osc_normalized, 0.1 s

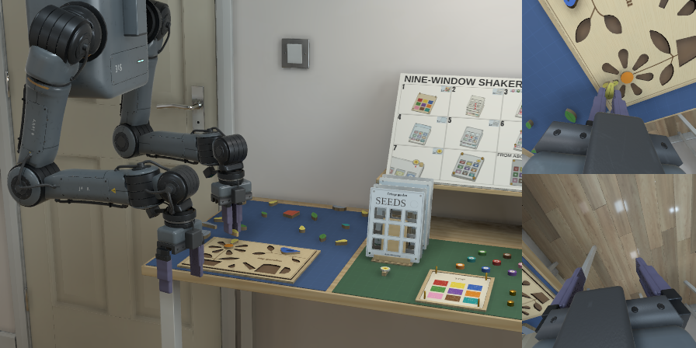R 300 -280 65, 0 0 -100, -34 -94 0, 94. L 304 107 49, 1 1 -100, -70 -71 -1, 15. Base. Camera 835 -1777 720, -23 94 -26, 97 23 0

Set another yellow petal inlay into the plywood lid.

[0.000, 0.000, 0.000, 0.000, 0.000, 0.000, -1.00, -0.050, -0.016, -0.028, 0.001, 0.000, -0.011, 1.00, 0.000, 0.000, 0.000]
